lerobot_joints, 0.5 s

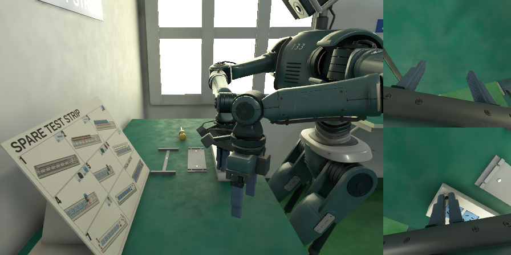R joints 80 -14 -100 76 -100 81 48, 359 156 44, 3 -1 -100, 70 -72 3, 8. L joints 95 89 -109 118 -96 78 0, 341 410 86, 0 0 -100, -50 -87 0, 80. Torso joints 387. Base. Camera 453 887 402, 0 -96 -30, -100 0 0
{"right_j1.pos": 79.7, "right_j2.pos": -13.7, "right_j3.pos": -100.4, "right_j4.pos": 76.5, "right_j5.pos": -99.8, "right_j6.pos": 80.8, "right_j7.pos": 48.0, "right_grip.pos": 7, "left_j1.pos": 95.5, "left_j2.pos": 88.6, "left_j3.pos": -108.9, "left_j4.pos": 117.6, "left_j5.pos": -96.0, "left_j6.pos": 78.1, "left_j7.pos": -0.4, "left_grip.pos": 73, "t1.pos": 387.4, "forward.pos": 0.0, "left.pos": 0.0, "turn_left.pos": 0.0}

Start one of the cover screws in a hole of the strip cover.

{"right_j1.pos": 77.0, "right_j2.pos": -14.0, "right_j3.pos": -97.3, "right_j4.pos": 74.6, "right_j5.pos": -102.2, "right_j6.pos": 84.3, "right_j7.pos": 114.3, "right_grip.pos": 0, "left_j1.pos": 95.5, "left_j2.pos": 88.6, "left_j3.pos": -108.9, "left_j4.pos": 117.7, "left_j5.pos": -96.0, "left_j6.pos": 78.1, "left_j7.pos": -0.3, "left_grip.pos": 73, "t1.pos": 387.4, "forward.pos": 0.0, "left.pos": 0.0, "turn_left.pos": 0.0}
